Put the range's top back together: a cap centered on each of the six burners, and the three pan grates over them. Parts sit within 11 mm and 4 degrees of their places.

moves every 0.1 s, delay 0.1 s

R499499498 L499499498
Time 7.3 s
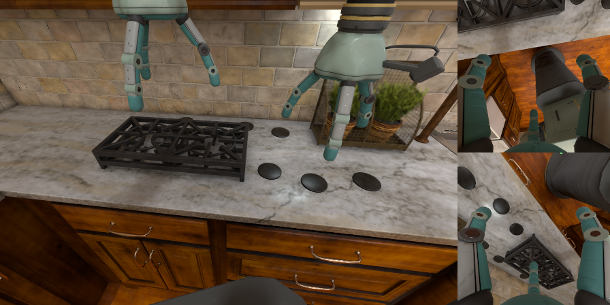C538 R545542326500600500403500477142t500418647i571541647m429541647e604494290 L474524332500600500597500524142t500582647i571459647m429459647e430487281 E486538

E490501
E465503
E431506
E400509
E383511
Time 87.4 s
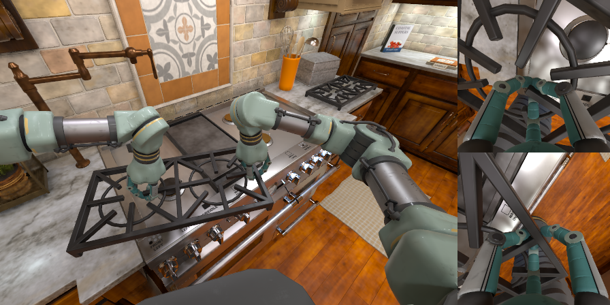C542 R521613354513599503569493428010t500487645i517511646m495503645e580567330 L440615335475597493526513596000t500504645i507495645m494495645e401539296 E486541

hold
hold
hold
hold
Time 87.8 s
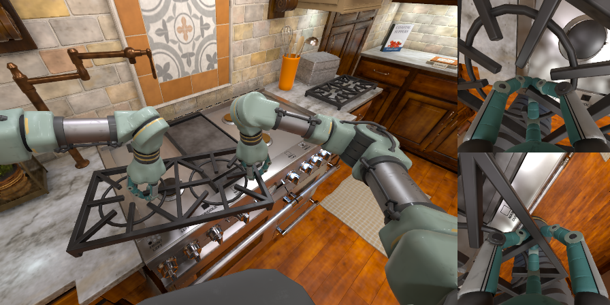C542 R520613354512599503569493428010t500487645i517511646m495503645e579567330 L440614335475596493526514596000t500504645i507495645m494495645e401539296 E486541

B503497498
B510488492
B520475484
B530464478
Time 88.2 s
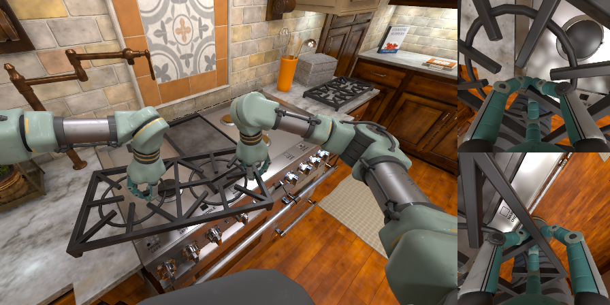C541 R521612355513599503569493428010t500487645i517511646m495503645e582567333 L440614336475597494526513596000t500504645i507495645m494495645e404539299 E486541

B535457473
B536455472
B533459475
B526469481
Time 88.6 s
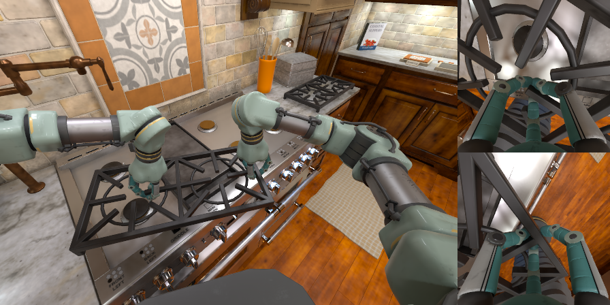C542 R520614354512599502568493427010t500487645i517511646m495503645e578567327 L440615335474596493526514595000t500504645i507495645m494496645e400539294 E486541

B514483489
hold
hold
hold
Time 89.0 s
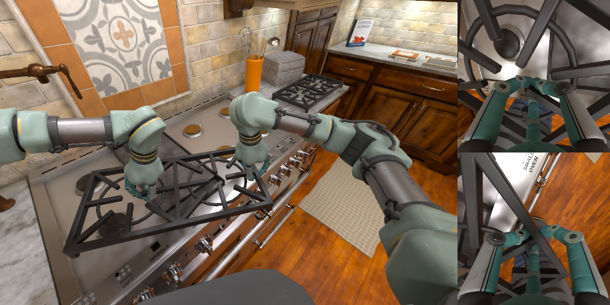C542 R519613352512599503569493428010t500487645i517511646m495503645e578566329 L438613334475597494526513596000t500504645i507495645m494496645e398538294 E486541

Rt500516491i471478477m532497477
hold
hold
hold
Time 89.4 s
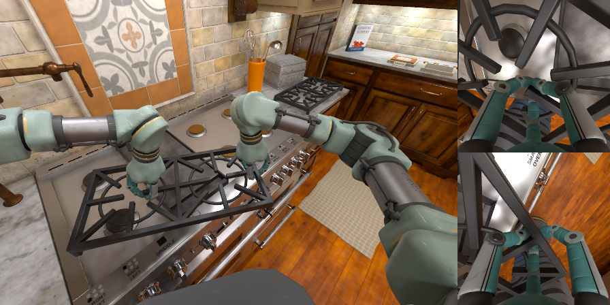C542 R521613355512599503569493428010t500487645i517511646m495503645e579567330 L440614336475597494526513596000t500504645i507495645m494496645e401539296 E486541

hold
hold
hold
hold
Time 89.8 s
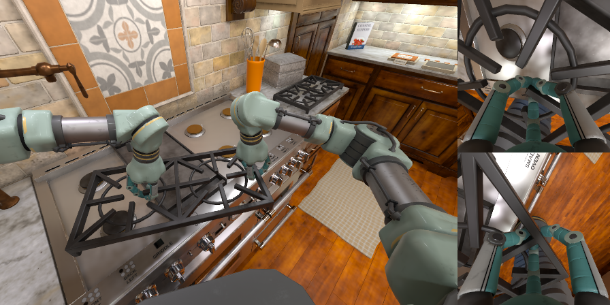C542 R520613354512599503569494427010t500487645i517511646m495503645e579567330 L440614335475597494526513596000t500504645i507495645m494495645e401538296 E486541

hold
hold
R493495490500505500500 L491490503500504500500
R482495481500509500500 L479490507500509500500
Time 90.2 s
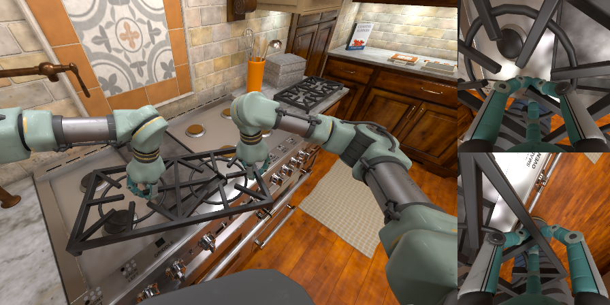C542 R520613354512599503568493427010t500487645i517511646m495503645e579567330 L439614335475597494527513595000t500504645i507495645m494496645e400538296 E486541

R469494470500514500500 L464489511500514500500
R460494465501517500500 L456490515500518500500
R455494462501518500500 L453490516500519500500
R453495462500519500500 L454491518500520500500
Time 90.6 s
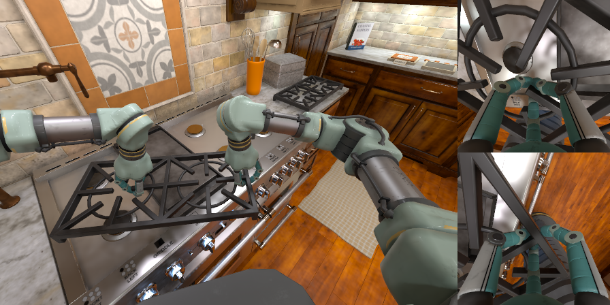C542 R509613345513599500553493416010t500487645i517511646m495503645e571562333 L426614341474596498543513589000t500504645i507495645m494496645e395537292 E486541

R451496462500519501500e454496507 L457491518500520500500
R450498463500519501500e450498505 L458492518501520500500
R448499463500519501500e446499503 L460492518501520500500
R446500463500519501500e444495501 L461493518501520500500
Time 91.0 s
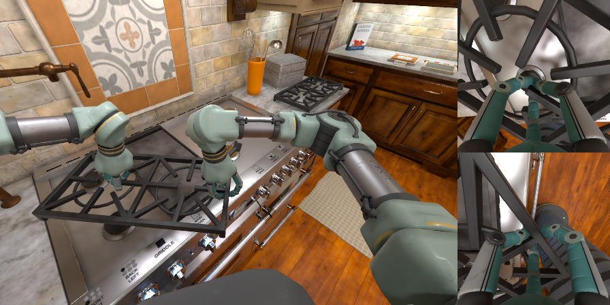C542 R493615333513599497533493406010t500487645i518511646m495503645e556560335 L411615347474597504562513577000t500504645i507495645m494496645e389537287 E486541

R443501463500519501500 L461495517500520500500
R441501465501520501500 L462496517500520500500
R438502466501520501500 L463496517500520501500
R437503467501519501500 L465497517500521501500
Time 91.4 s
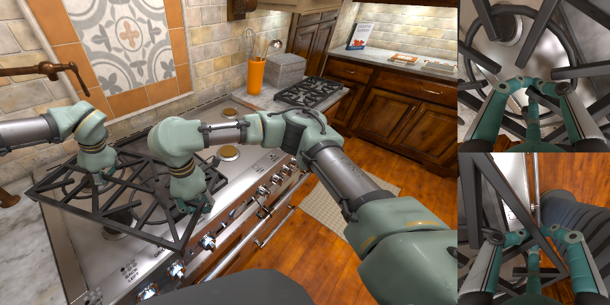C542 R474616322512599494511493401010t500487645i518511646m495503645e537558334 L397617354476597509578513562000t500504645i507495645m494495645e386539284 E486541

R435505468500519501500i470479476m531497478 L466498517500521501500
R433505470500519501500e434508476 L467499516500521500500
R432506472501519501500 L468499515501520500500
R432506474501519501500 L469500513501519500500
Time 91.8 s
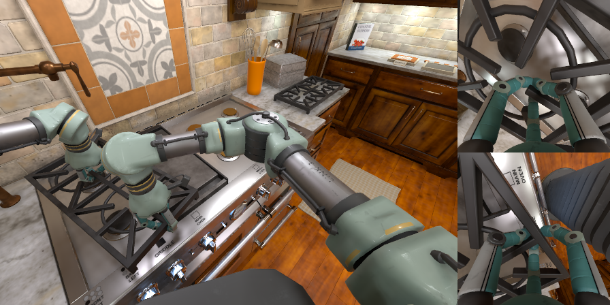C542 R452619312511599491489493401010t500487645i518511646m495503645e516559327 L384620360479597514590514542000t500504645i507495645m494495645e384543283 E486541

R440505478501516501500 L475498511501517501500
R452503483501513501500 L482496508500514501500
R471500490 L492492504
L501490501
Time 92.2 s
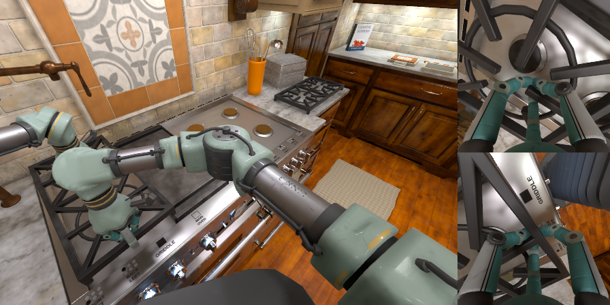C542 R434623306510599490472493404010t500488645i518511646m495503645e500560318 L376623364481597517595514527000t500504645i507495645m494495645e385547284 E486541

L506488499
R503494501t501515491
hold
R502494501501500501500
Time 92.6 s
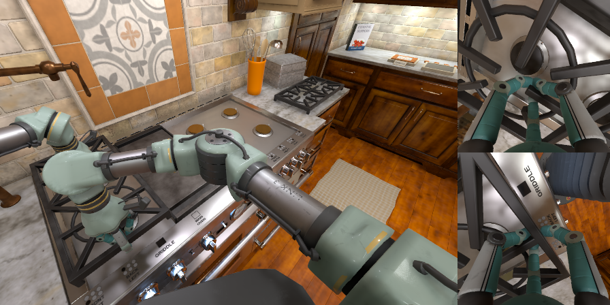C542 R433623305509599490471493404010t500487645i518511646m495503645e498560317 L375623365481597518596514526000t500504645i507495645m494495645e385548284 E486541

hold
hold
hold
R503494502t501515492m530496479 L508491499500501500500
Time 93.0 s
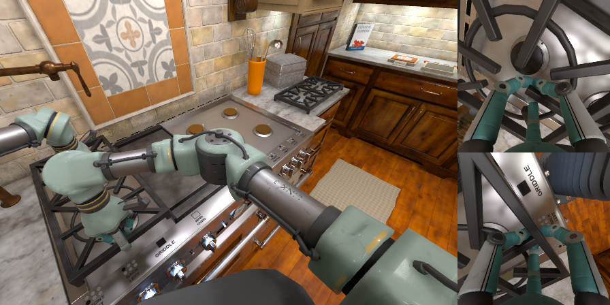C542 R433623305509599490471493405010t500487645i518511646m495503645e499560317 L375624365481597518596514526000t500504645i507495645m494495645e385548284 E486541

R502495503501500501500 L509494501
L510497502500502501500
R502496503501501502500 L510499502
R502495503 L508499501
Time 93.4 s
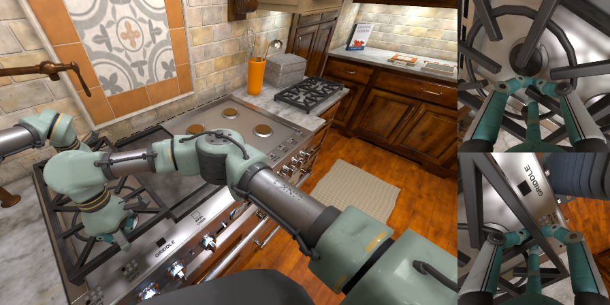C542 R433623306508599490470493405010t500487645i518511646m495503645e499561317 L376626366481597518596514524000t500504645i507495645m494495645e386549285 E486541

R502495503 L507499500
R501494503 L507497499
L508496499
R501494502 L509496499
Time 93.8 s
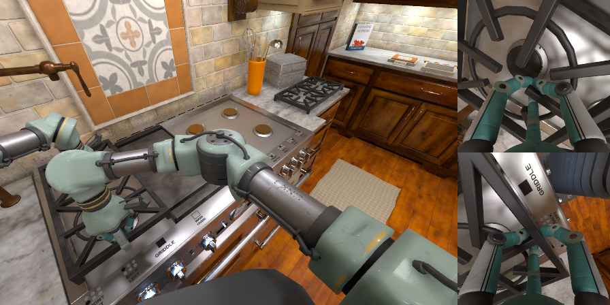C542 R432623306508599490469492405011t500487645i518511645m495503646e499561317 L376629367481597518596514524000t500504645i507495645m494495645e388552286 E486541

L509496500
R502494503501499501500 L508496499
R501495503 L507497499
R501495503 L507497499
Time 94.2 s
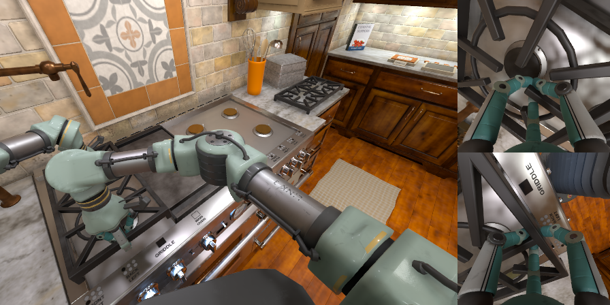C542 R432623307508599489469492405011t500487645i518511645m495503646e499561317 L376632367481597518596514524000t500503645i507495645m494495645e389553287 E486541

R500495504 L506498499
R499494504 L504499499
R499494505 L502500499
R499494505 L500501498
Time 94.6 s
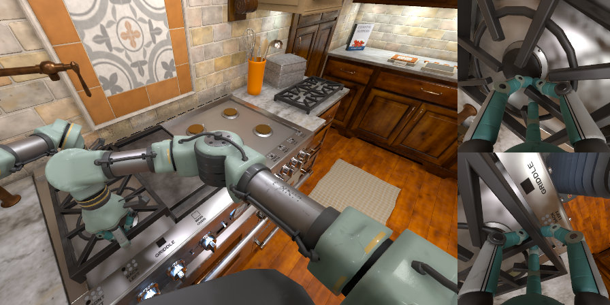C542 R431624307508599489469492405011t500487646i517511645m494504646e498561316 L376635368481597518596514524000t500503645i507495645m494495645e390556288 E486541

R499494505 L499501498
Rt501516491 L500499497
L501499496t500479486m526517477
Rt501516490i470480477m531495477
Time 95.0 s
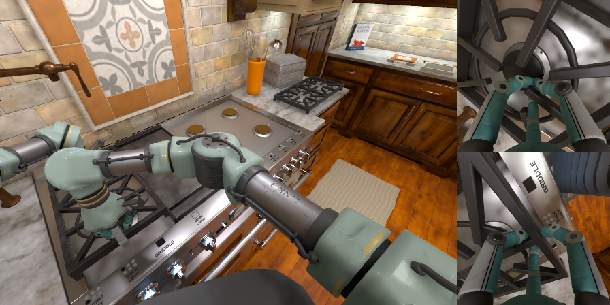C541 R430624309508599489469492405011t500486646i517511645m494504646e496562316 L374636369481596518596514524000t500503645i507495645m495495645e390558290 E486541

Rt501516490 Li475515478
Rt501516491 Lt500496498i494504497m506505497
Rt501516491 Lt500488492i483510488m517512487
L503504496t500497497i492505495m508506495
L501502496t500503501i502499501m498500501
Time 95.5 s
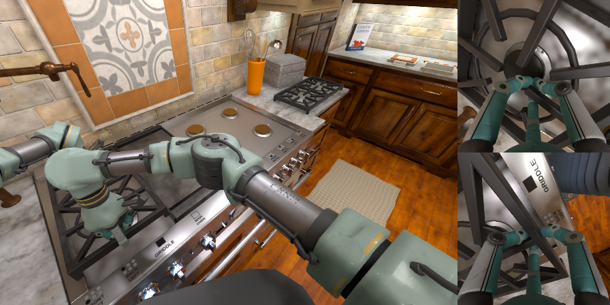C541 R430624309508599490469492405011t500487646i517511645m494504646e496562316 L373636369481596518596514524000t500504645i507495645m494495645e390558290 E486541

Rt501516491i471480478 L500498496t500509501i507497501m494497501
Rt500521486i471482481m528484475 L499493496t500515501i514492501m486493501
L499492497t500517501i514492501m486492501
Lt500513500
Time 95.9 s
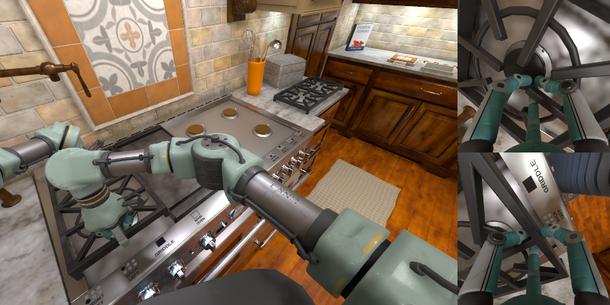C541 R429624309508599490470492405011t500487646i517511645m494503646e496562316 L372636369481597518596514524017t500516646i515491646m486492646e390558290 E486541

R501492501 Li505497500m492494500
Lm494495500
Lt500503500m495494500
Lt500503501m495494501
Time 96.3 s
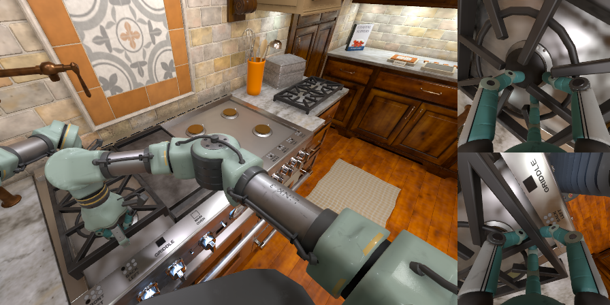C541 R429624309508599490470492405010t500486646i516510645m493502646e496562316 L372635369481597518596514524034t500525646i523487646m478490645e390557290 E486541

R502496501 L501490497m496493501
R502502500 L501477497t500502501m497495501
R503507500 L503465492t500497499i495503499m504500500
R503510500 L506458481t500493498i492504498m509503498
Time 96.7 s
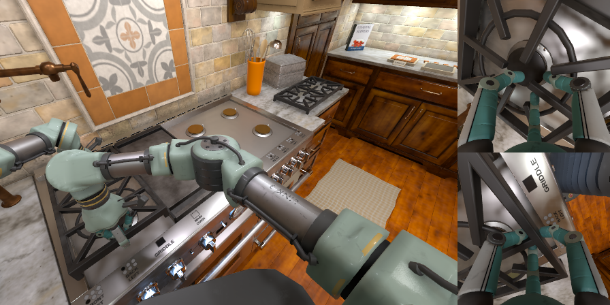C541 R429626309508599489470492405010t500486646i516510645m493502646e496564316 L372630369481596518596515524037t500526647i522487646m476487646e389554289 E486541

R503510501 L512462464i492505497m510505497
R503506502 L517471449t500503501i503498501m498498501
R504504503 L520480437
R504502504 L521484429500498499500
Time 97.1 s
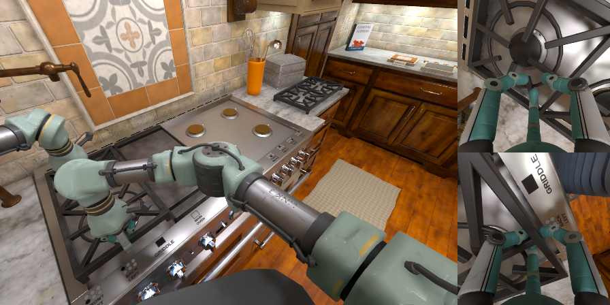C541 R430631309508599490470492405010t500487645i516510645m493502646e496567316 L376620355481596518596515524031t500525646i520489646m480488646e377543277 E486541

R505503504 L522485425500495499500
R504504504 L521486422499490497500
R504506503 L520486422498485496500
R503508502 L518487421498478494500
